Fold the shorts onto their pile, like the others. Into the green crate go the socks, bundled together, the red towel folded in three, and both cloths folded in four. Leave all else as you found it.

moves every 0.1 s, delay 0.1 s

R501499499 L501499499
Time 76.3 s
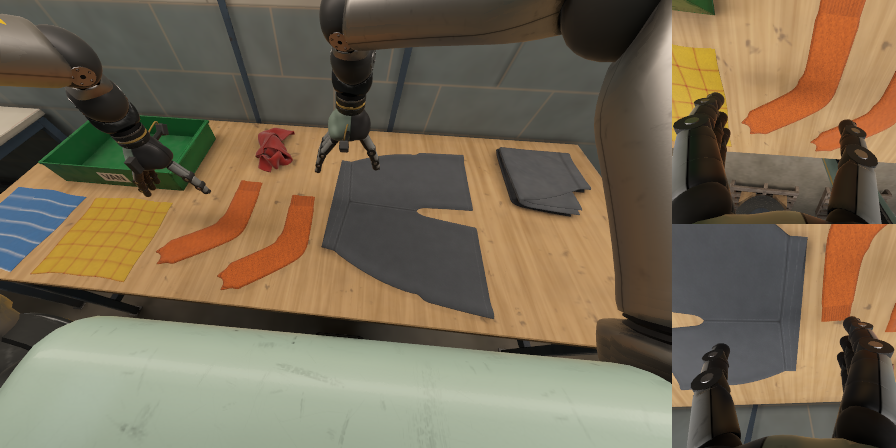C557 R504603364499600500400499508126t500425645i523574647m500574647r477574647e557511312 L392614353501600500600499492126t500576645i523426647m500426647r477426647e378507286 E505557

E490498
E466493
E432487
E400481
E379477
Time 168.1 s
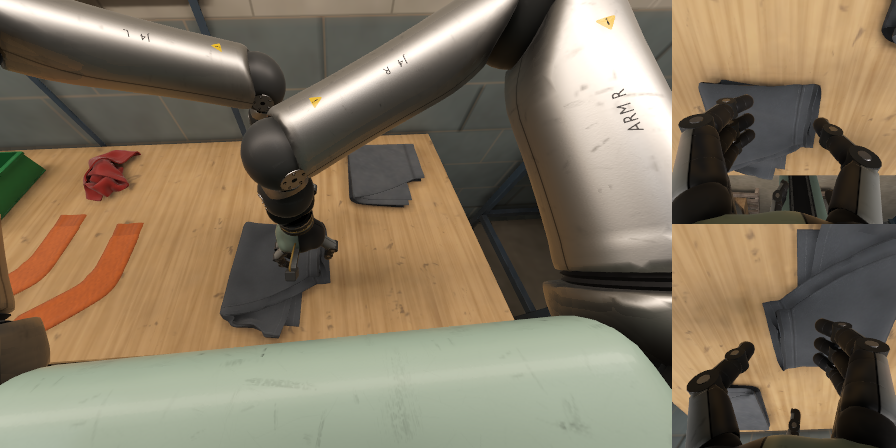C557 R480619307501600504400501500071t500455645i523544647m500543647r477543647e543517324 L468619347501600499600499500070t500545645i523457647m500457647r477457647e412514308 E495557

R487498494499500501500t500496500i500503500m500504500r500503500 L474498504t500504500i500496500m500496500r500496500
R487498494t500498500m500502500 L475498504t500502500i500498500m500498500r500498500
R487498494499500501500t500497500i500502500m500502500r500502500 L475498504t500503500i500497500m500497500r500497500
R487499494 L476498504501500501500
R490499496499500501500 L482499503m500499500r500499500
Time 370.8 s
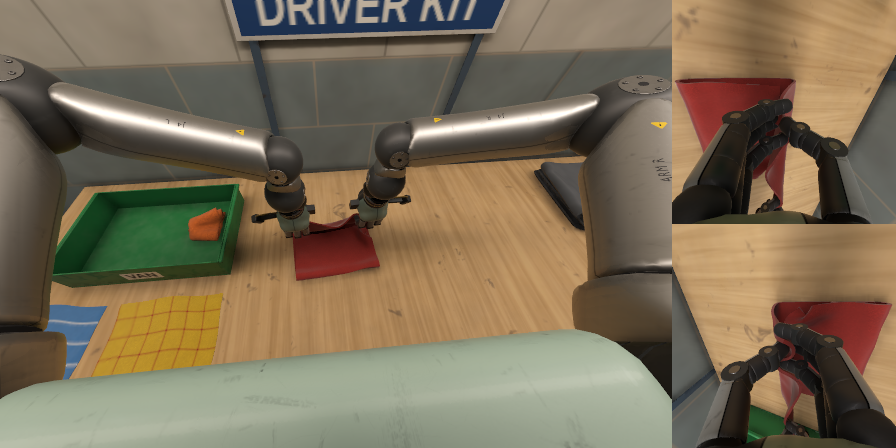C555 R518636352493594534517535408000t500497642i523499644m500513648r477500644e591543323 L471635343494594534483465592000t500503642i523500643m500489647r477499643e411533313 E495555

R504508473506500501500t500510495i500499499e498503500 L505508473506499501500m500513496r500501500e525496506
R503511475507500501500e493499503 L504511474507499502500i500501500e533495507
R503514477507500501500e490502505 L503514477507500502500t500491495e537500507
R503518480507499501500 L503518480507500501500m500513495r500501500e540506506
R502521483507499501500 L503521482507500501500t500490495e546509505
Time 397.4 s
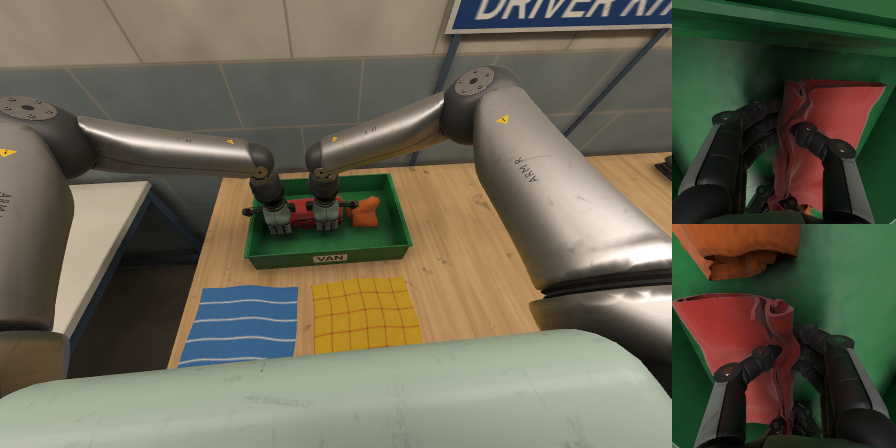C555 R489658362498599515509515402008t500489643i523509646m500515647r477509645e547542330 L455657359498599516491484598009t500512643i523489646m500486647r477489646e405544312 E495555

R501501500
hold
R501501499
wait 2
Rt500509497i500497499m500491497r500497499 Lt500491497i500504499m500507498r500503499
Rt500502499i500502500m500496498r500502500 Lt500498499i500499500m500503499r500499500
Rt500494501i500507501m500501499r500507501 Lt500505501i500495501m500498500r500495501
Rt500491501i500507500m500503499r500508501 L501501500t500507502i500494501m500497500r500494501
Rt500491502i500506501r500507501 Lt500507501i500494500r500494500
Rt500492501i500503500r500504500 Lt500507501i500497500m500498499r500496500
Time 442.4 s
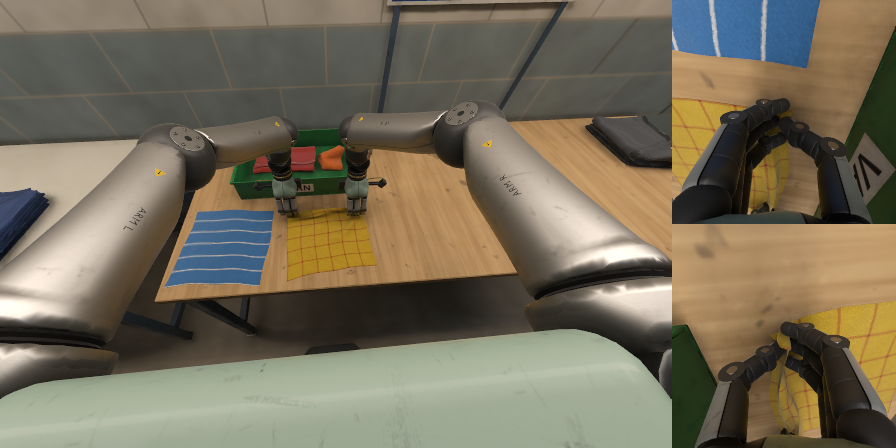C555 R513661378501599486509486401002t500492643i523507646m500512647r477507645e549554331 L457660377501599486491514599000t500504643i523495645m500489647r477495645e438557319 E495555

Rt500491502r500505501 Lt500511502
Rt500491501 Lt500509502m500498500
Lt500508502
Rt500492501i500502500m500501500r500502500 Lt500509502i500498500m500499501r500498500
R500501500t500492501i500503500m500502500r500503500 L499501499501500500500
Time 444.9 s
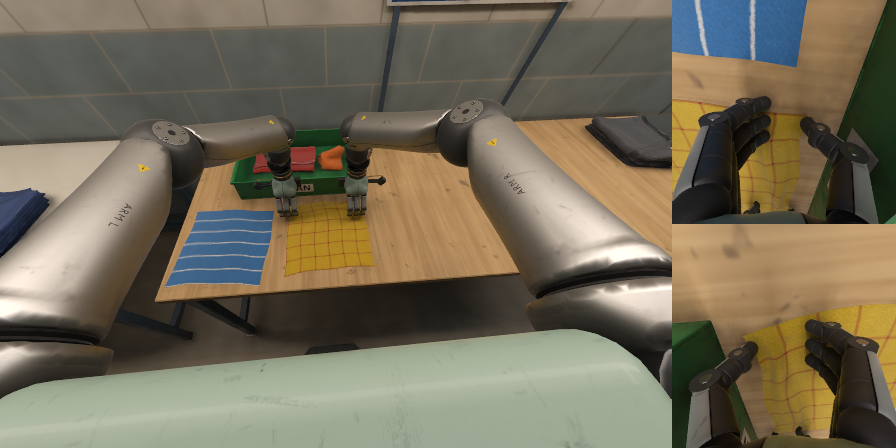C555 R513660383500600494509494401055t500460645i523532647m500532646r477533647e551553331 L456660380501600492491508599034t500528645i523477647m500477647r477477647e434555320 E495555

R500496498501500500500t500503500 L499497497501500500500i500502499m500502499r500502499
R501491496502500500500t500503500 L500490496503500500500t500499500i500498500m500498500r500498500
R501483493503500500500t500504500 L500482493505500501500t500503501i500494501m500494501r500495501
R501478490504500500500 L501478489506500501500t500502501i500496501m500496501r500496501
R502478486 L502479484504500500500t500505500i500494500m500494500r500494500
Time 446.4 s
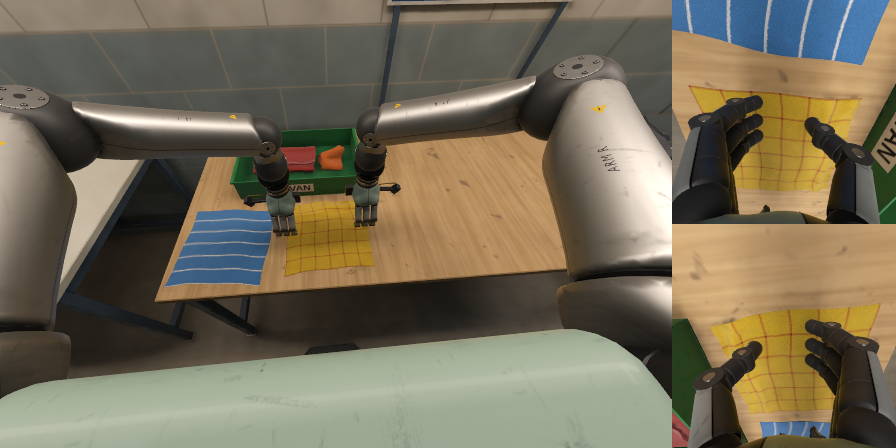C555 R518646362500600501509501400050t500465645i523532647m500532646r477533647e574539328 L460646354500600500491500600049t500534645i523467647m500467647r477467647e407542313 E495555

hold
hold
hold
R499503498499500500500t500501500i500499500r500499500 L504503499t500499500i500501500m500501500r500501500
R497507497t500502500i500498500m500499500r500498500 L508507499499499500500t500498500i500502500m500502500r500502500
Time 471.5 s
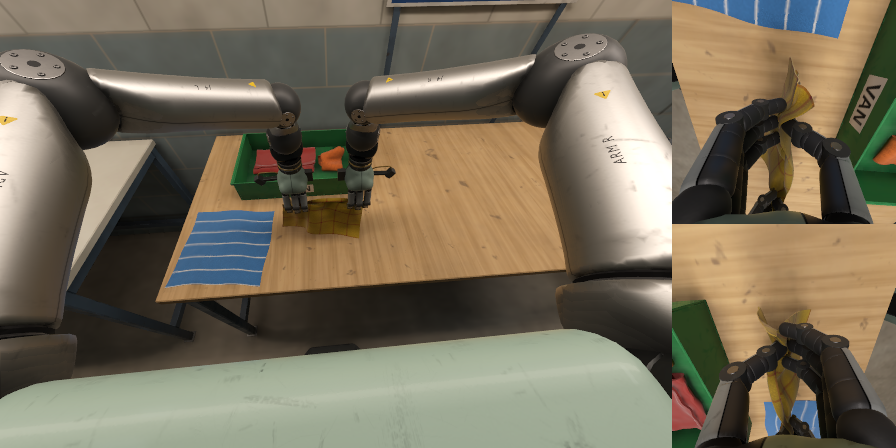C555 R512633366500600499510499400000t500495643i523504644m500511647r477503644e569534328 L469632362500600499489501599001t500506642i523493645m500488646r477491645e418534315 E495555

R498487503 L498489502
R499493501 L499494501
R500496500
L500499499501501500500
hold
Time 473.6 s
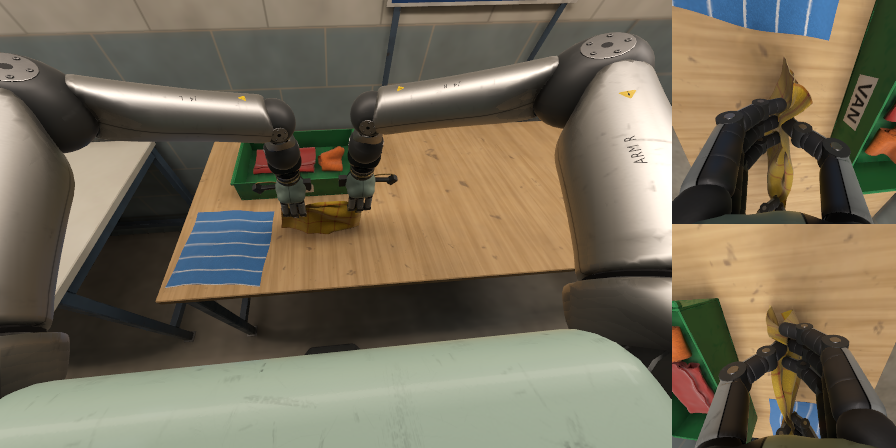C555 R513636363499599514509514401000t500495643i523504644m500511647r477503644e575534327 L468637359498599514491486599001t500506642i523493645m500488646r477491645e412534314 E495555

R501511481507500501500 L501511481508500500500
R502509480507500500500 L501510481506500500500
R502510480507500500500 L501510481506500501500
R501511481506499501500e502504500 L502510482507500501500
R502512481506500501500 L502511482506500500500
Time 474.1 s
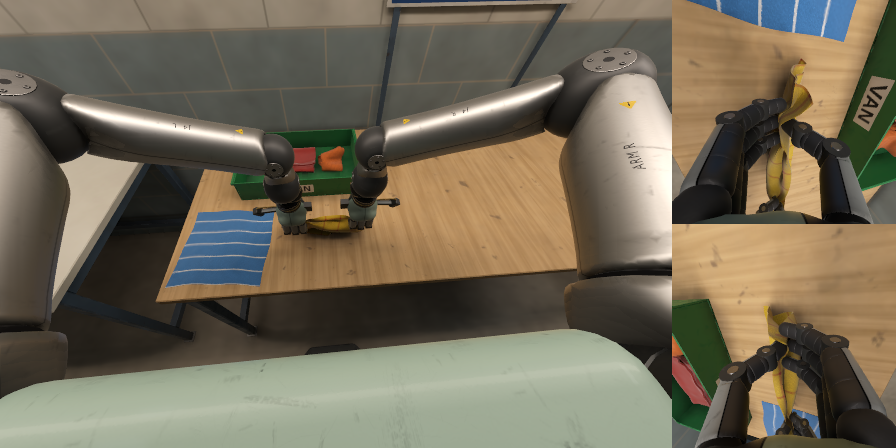C555 R513642354498596528508528404000t500495643i523504644m500511647r477503644e579537327 L468643350497596527492472596001t500506642i523493645m500488646r477492645e408538313 E495555

R502512481506500500500 L501512482506500500500e503506502
R501512481506500500500 L501513483506500501500
R501512482506500500500 L502512483506500501500
R502512482506500501500 L501512483506500501500
R502512482506500501500 L501511482506501500500
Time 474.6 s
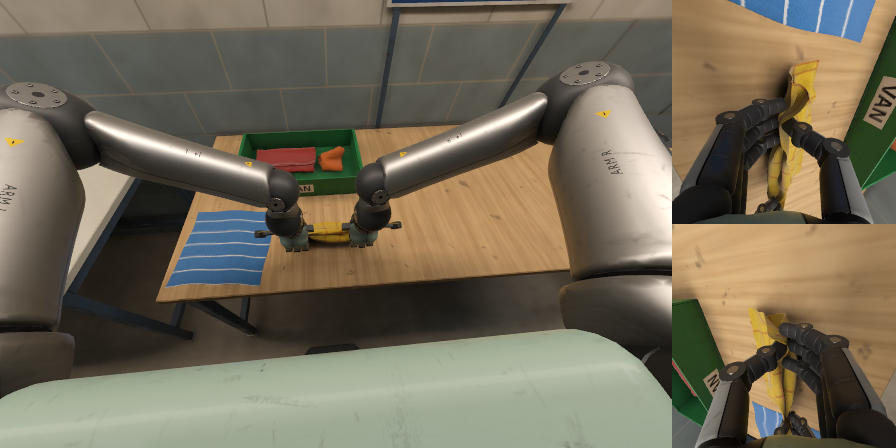C555 R514649344497592538508538408000t500495643i523504644m500511647r477503644e578541328 L469650342496592538491462592001t500506643i523493645m500488646r477492645e410541314 E495555

R502512481505500500500 L502511482506501500500
R501512481505500500500 L502510482505500500500
R501511482504500500500 L501510482504500501500
R501511482504500500500 L501510483504500501500
R502511482504500500500 L502509484504500500500
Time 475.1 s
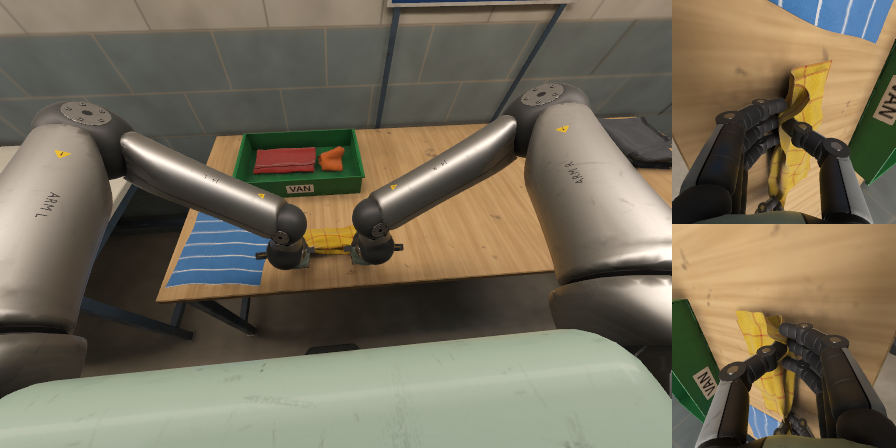C555 R515655335496588546508547412000t500495643i523504644m500511647r477503644e572547330 L470656332496588547493453588001t500506643i523493645m500488646r477492645e415548317 E495555

R501508486503500500500 L501506487503500500500
R501504491502500500500 L501503491
R500501495 L500501496
hold
hold
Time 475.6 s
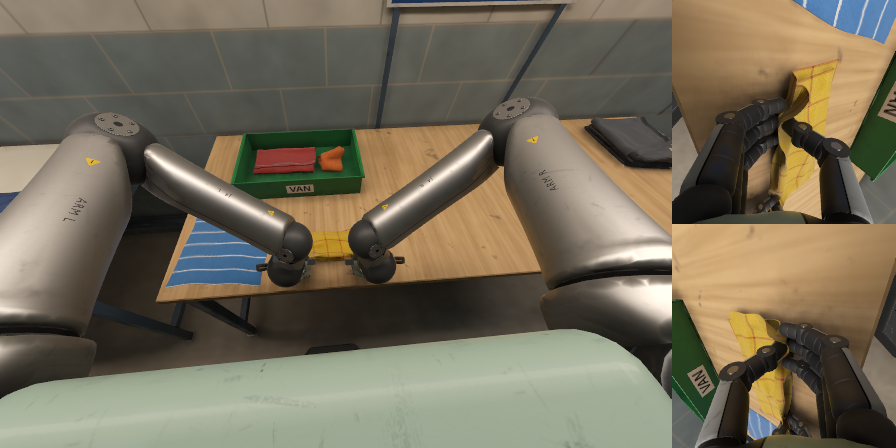C555 R515659330495587550508550414000t500495643i523504644m500511647r477503644e567552331 L471659328496587550493450586001t500506643i523493645m500488646r477492645e420552318 E495555

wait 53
Rt500502499i500502501m500494498r500502501 Lt500498499i500499500m500504499r500499500
Rt500495501i500507502m500499499r500507502 Lt500505501i500495501m500501500r500497501
Rt500490502i500510502m500502499r500510502 Lt500509502i500493502m500499500r500495501
Rt500490502m500503499r500509501 Lt500509502m500498500
Lr500497501
hold
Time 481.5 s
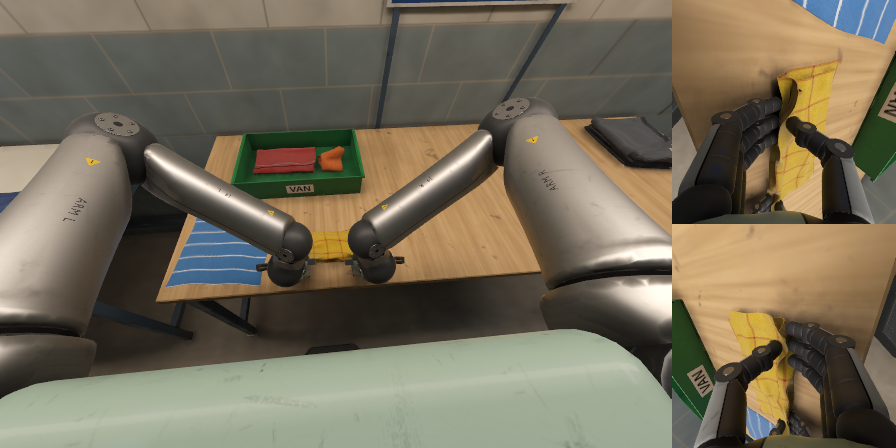C555 R515659330496587550508550414007t500487644i523512646m500512646r477511646e566552331 L470659328496587550492450586008t500513644i523488646m500487646r477488646e420552318 E495555

Rt500499500 Li500499500
R500500499499500500500t500498500i500502500m500502500r500502500 L500499498t500502500i500497500m500498500r500498500
R501500497494500499500t500497500i500503500m500503500r500503500 L500500497494499500500t500503500i500497500m500497500r500497500
R501501496488500499500t500498500i500502500m500502500r500502500e519491498 L500501496488499499500t500502500m500498500r500498500
R500501495485500499500t500496500i500504500m500504500r500504500 L500500496485500499500t500504500i500496500m500496500r500496500
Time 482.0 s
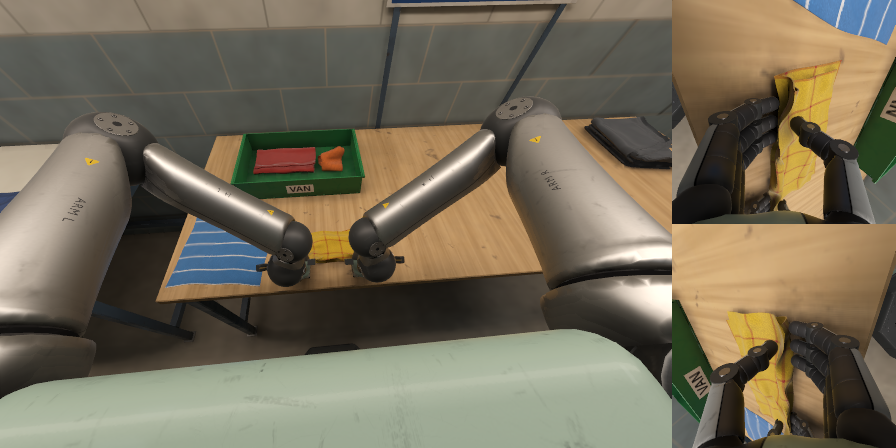C555 R516659330496588547508547412015t500483645i523515647m500515646r477515646e568552330 L470659327495588546492453588014t500517645i523485646m500485646r477485646e419551318 E495555

R499500495485500499500t500498500i500502500m500501500r500502500 L500500495485500499500t500502500i500498500m500498500r500498500e485493496
R500499495485500499500t500495500i500505500m500504500r500504500 L501499495485500498500t500505500i500495500m500495500r500495500e487495497
R500499496485500499500t500498500i500502500m500501500r500501500 L501500495485500498500t500502500i500498500m500498500r500498500e488497496
R500499496484500499500t500496500i500504500m500505500r500504500 L500499496484500498500t500505500i500496500m500496500r500495500
R500499497484500499500t500499500i500501500m500502500r500502500 L500498497484500499500t500502500i500498500m500498500r500498500
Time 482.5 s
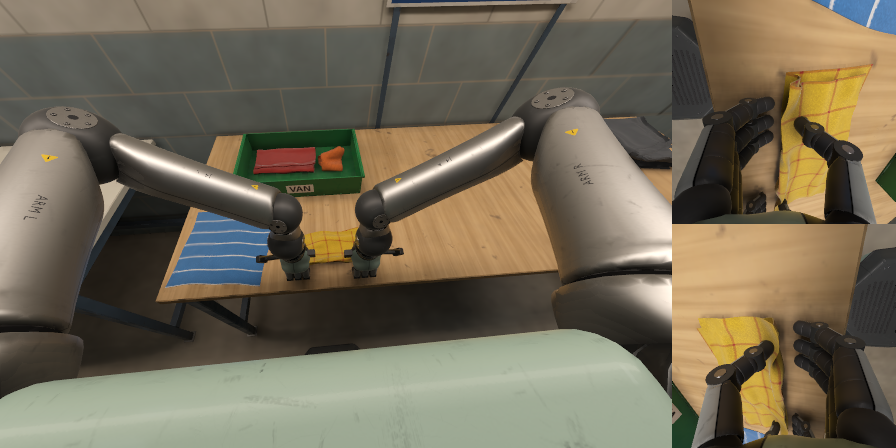C555 R516660327498598520509520402023t500479645i523520647m500519646r477519646e576548329 L471660325498598520491480598024t500521645i523480647m500480646r477480647e411548315 E495555

R500499496485500499500t500496500i500504500m500505500r500505500 L500499496485500499500t500505500i500495500m500495500r500495500
R501498496485500499500t500494500i500506500m500506500r500506500 L500499496485500499500t500506500i500495500m500495500r500495500
R501498493490500499500 L500499493490500499500t500505500
R500499490495500499500 L501499489494500499500
R500499487497500499500 L501498487
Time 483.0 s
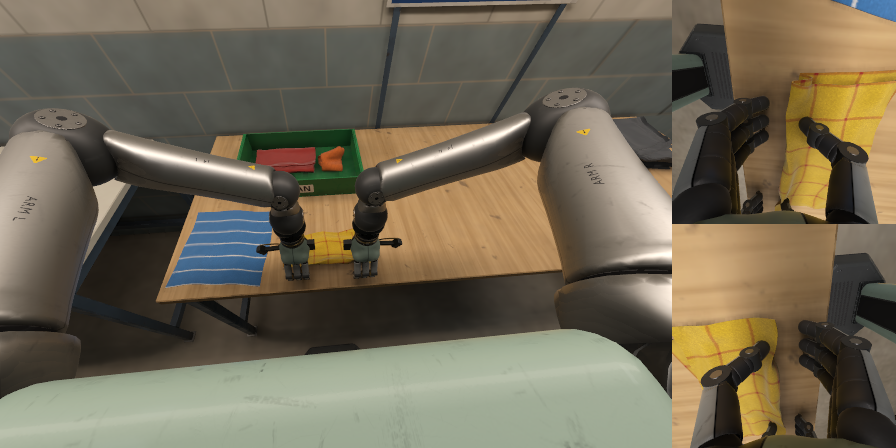C555 R516659324500600494509494401035t500473645i523526647m500526647r477526646e579548328 L471659322500600494491506599035t500527645i523474647m500474646r477474647e409549314 E495555

R501499488497500500500 L501498488498500500500i500499500m500499500
R502499488 L501499489498500500500
R502499488498501500500 L501500488497500500500
R501500488497501499500 L501500488
R500500489 L501499489498500500500
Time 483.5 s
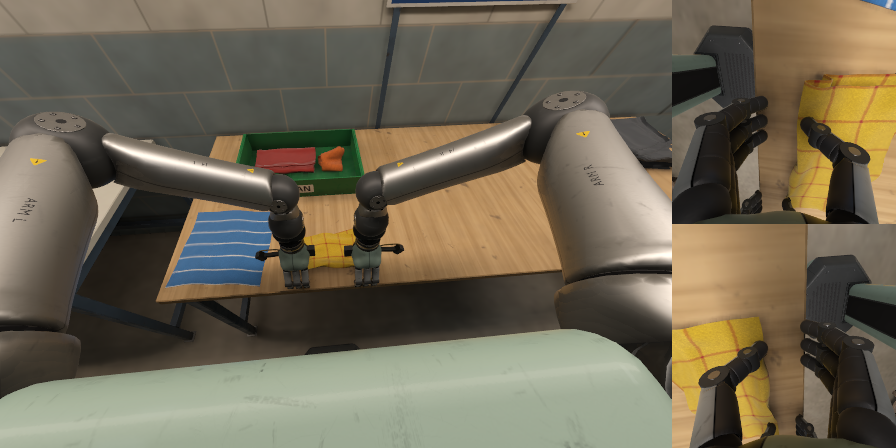C555 R517659318501599489509489401038t500472645i523527647m500527647r477527646e579549328 L471659316501599488491512599038t500529645i523473647m500473646r477473647e408550314 E495555

R500499492499499500500 L500499493
hold
hold
hold
hold
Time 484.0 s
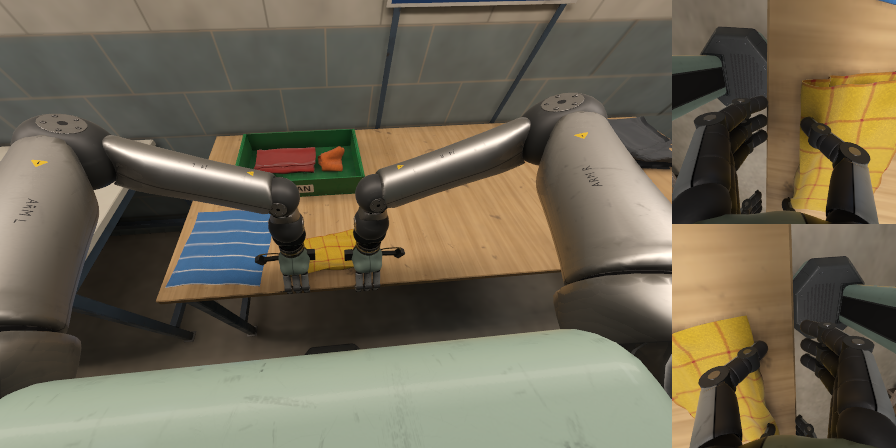C555 R517659315501599487509486401038t500472645i523527647m500527647r477527646e579550328 L472659313501599487491514599038t500529645i523473647m500473646r477473647e408550314 E495555

hold
hold
R500495499502500500500 L500494499502502500500r500499500
R500491499505500500500 L501489499505506500500t500502500i500498500m500498500r500498500
R502485500508500501500 L502484500508510500500
R503482500509500501500 L502482501509513500500
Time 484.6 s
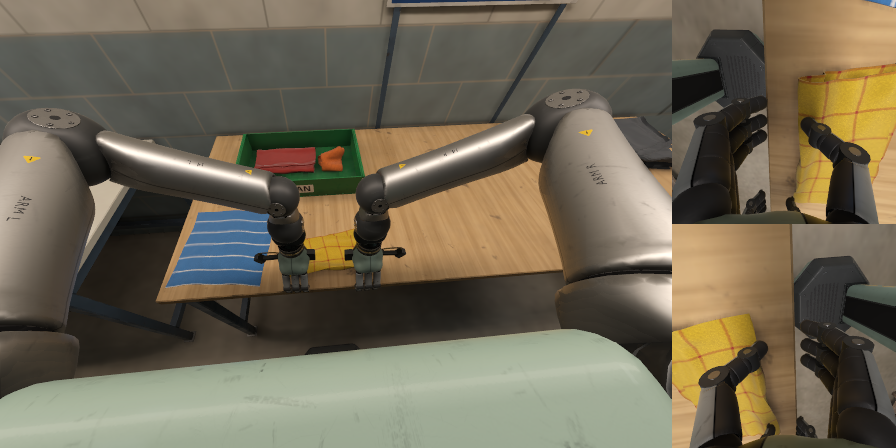C555 R517657315501600491509491401038t500472645i523527647m500527647r477527646e579549328 L472656313500600491497509600040t500529645i523472647m500472646r477472647e408548314 E495555

R505482501507500500500e504484497 L503484504507515500500t500502500i500498500m500498500r500498500e503483501
R506483503504500500500t500499500r500501500 L505488506504517500500e506486501
R507484505 L506491508501517500500t500503500i500498500m500498500r500497500e507490501
R509485506t500498500i500501500m500501500r500501500 L508492510500518500500t500502500r500498500
R511486507r500501500 L509493511500518500500t500503500i500497500m500497500r500497500
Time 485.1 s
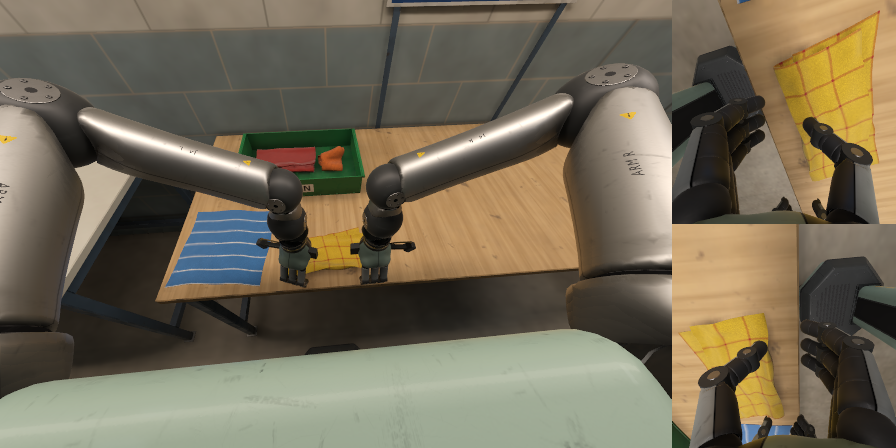C555 R520647318500600500509500400039t500471645i523527647m500527647r477528647e583540326 L474648317500600500527500596045t500532645i523470647m500470647r477469647e411540314 E495555

R513486507i500502500m500502500r500501500 L511493512500518500500t500502500i500498500m500498500r500499500
R514487507t500499500r500502500 L511494513500517500500t500503500i500497500m500497500r500497500
R514487507t500499500 L511495513500518500500t500502500r500499500
R513488507t500498500i500502500m500502500r500502500 L510496513500518500500t500503500i500497500m500497500r500497500
R512489507 L509498513500517500500t500502500i500498500m500499500r500498500
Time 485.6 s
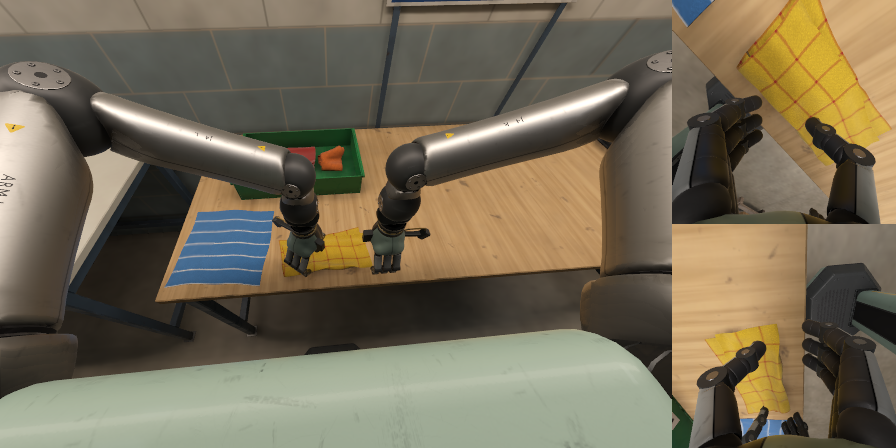C555 R527640322500600500509500400042t500469645i523529647m500529647r477529647e592536322 L480646325500600500559500581051t500535645i523467647m500467646r477467647e416537316 E495555

R512490507t500497500i500502500m500502500r500502500 L508499512500517500500t500503500i500497500m500497500r500497500
R512490506t500499500r500501500 L508499511500518500500t500502500i500499500m500498500
R512490505t500497500i500503500m500503500r500503500 L507499510500518500500t500503500i500497500m500497500r500497500
R511490505t500499500i500501500m500501500r500501500 L507500510500518500500t500502500i500499500r500498500e514495502
R511491505t500496500i500504500m500504500r500504500 L507500511500518501500t500503500i500497500m500497500r500497500
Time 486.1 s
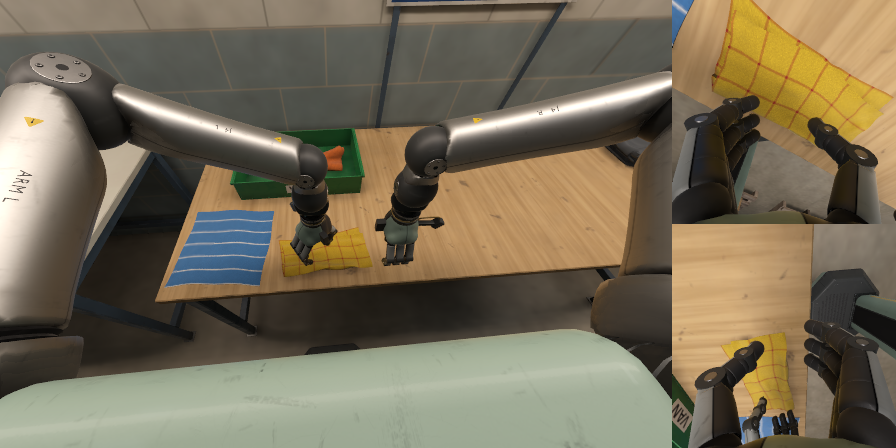C555 R534635326500600500509500400048t500467645i523532647m500532647r477532647e600533317 L485645331499600500582501557057t500538645i523464647m500463646r477463647e422535317 E495555

R512492505t500498500i500501500m500501500r500501500 L506501511500518501500t500502500i500498500m500499500r500499500
R513493505t500495500i500504500m500504500r500504500 L506502511499517500500t500503500i500497500m500498500r500498500
R512493505t500498500i500501500m500501500r500501500 L506501510499516500500t500502500
R508494503t500496500i500504500m500504500r500504500 L504501507500513500500t500502500i500498500m500498500r500498500
R504496501 L502501504501508500500
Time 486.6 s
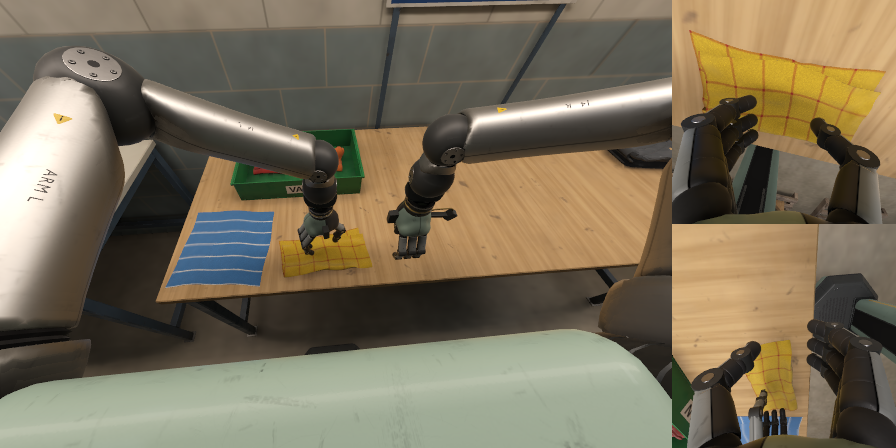C555 R541632330500600500509500400054t500463645i523535647m500535647r477535647e606532313 L488647337498600499596502528062t500541645i523461647m500461646r477461647e430534318 E495555

R501498500 L500500502501504500500
hold
hold
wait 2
R499498499
hold
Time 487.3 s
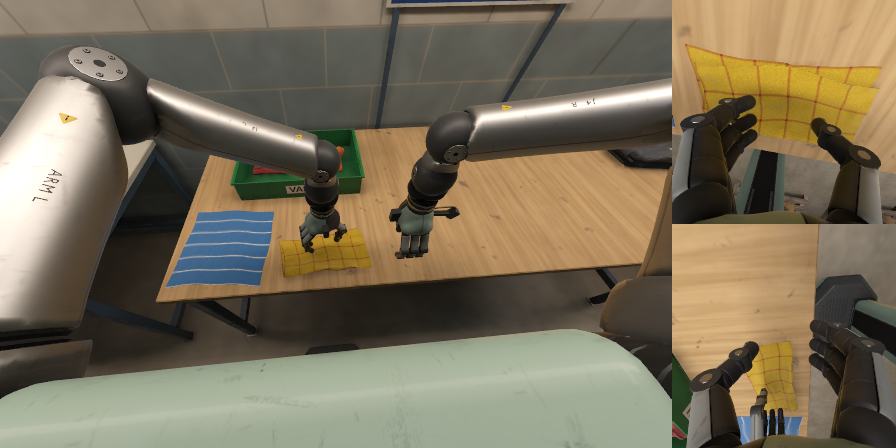C555 R542631330500600500509500400059t500461645i523537647m500538646r477537646e607531312 L489648339498600500597502523063t500541645i523460647m500460646r477460647e431534318 E495555

hold
hold
L500502498
L500506496
L500511495
L500514495
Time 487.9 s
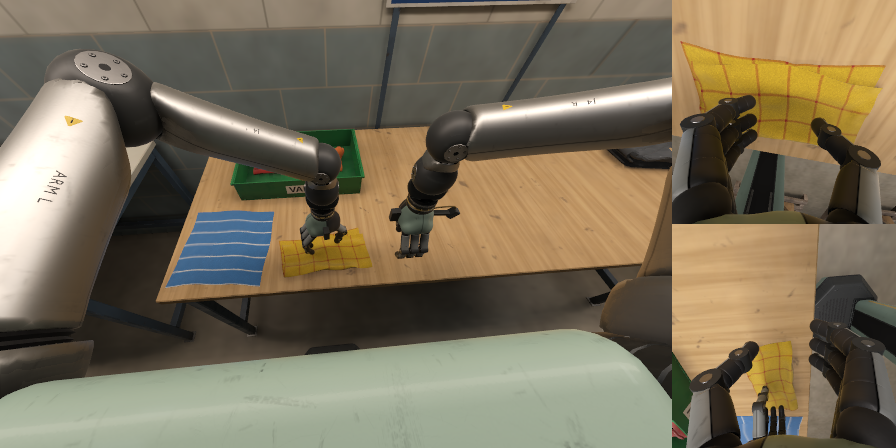C555 R542631330500600500509500400059t500461645i523537647m500538646r477537646e607531312 L489650338498600500597502523063t500541645i523460647m500460646r477460647e432535318 E495555

L499516496
L499516497
L499516497
L499515498
L499511499
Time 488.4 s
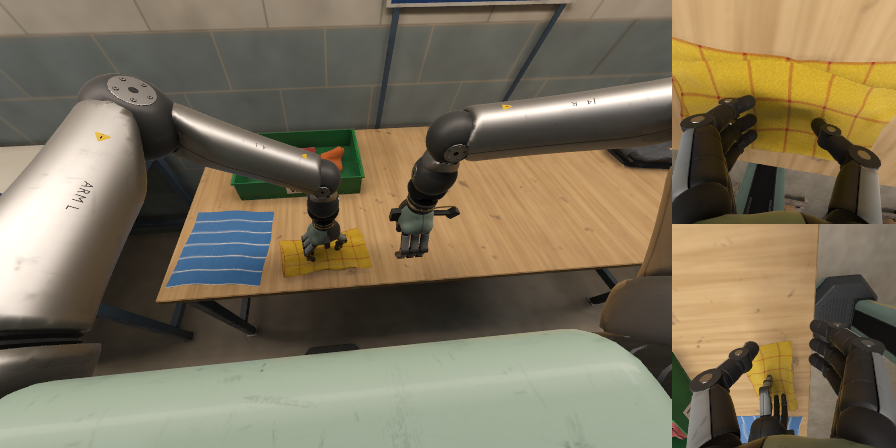C555 R542631330500600500509500400059t500461645i523537647m500538646r477537646e607531312 L489659336498600500597502523063t500541645i523460647m500460646r477460647e433541319 E495555

L499507499t500498500i500502500m500502500r500502500
Lt500497500m500501500
L499501499t500493500i500504500m500504500r500504500
Lt500489499i500506500m500506500r500506500
Lt500488498i500506499m500506499r500506499
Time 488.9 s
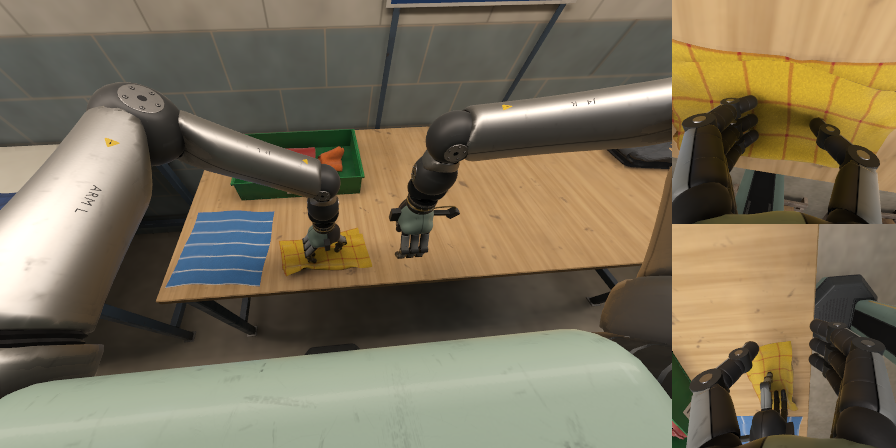C555 R542631330500600500509500400059t500461645i523537647m500538646r477537646e607531312 L489661337499600500597501523058t500538645i523463647m500463646r477463647e433543320 E495555

Lt500489498i500506499m500506499r500507499
L498501499500500501500t500490498i500506499m500506499r500507499
Lt500492500i500506500m500506500r500506500
Lt500493500i500506500m500506500r500506500
Lt500494500i500505500m500506500r500506500
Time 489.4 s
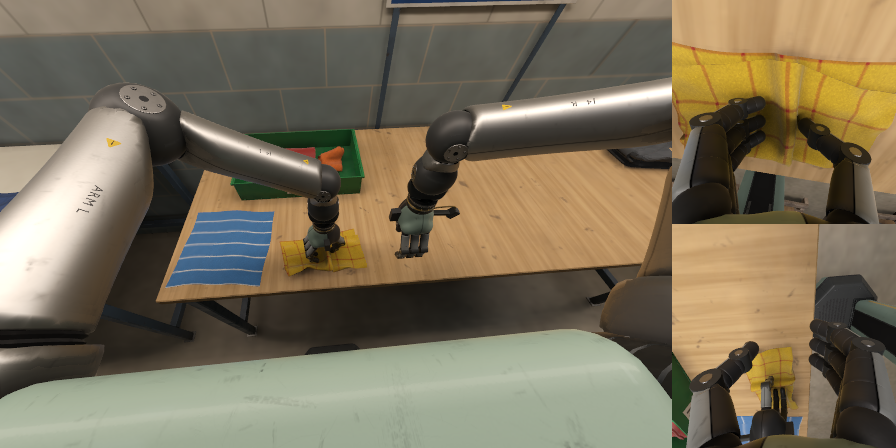C555 R542631330500600500509500400059t500461645i523537647m500538646r477537646e607531312 L489661337498600500597502523035t500525643i523472646m500472645r477471646e434543319 E495555

L499500499500500501500t500495500i500505500m500505500r500505500
Li500504500m500504500r500504500
Lt500499501
Lt500501501
Lt500502501
Lm500500501
Lt500503502i500500501r500500501
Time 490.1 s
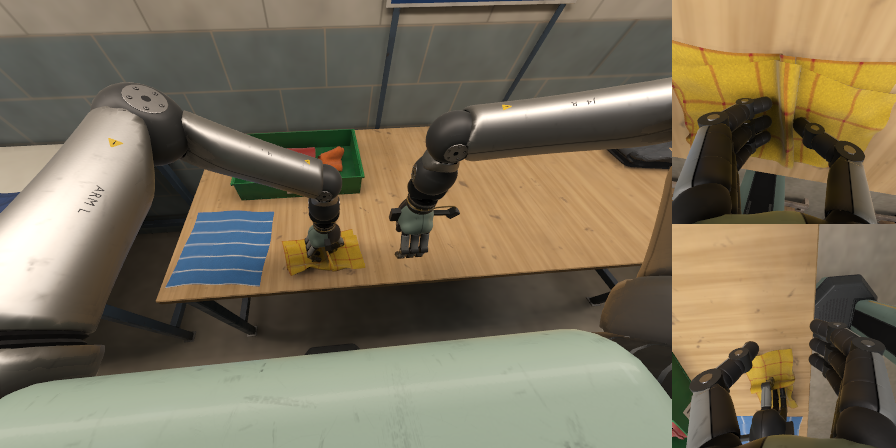C555 R542631330500600500509500400059t500461645i523537647m500538646r477537646e607531312 L489661337497600500597503523024t500520643i523478646m500478646r477478646e435543320 E495555

hold
L500500499499500501500t500503501m500499500
Lt500502501i500501500m500501500r500501500
L500501498500500501500t500501501
L499501498500500502500t500497499i500503499m500503499r500503499
L499501499499500503500t500493498i500505499m500504499r500505499
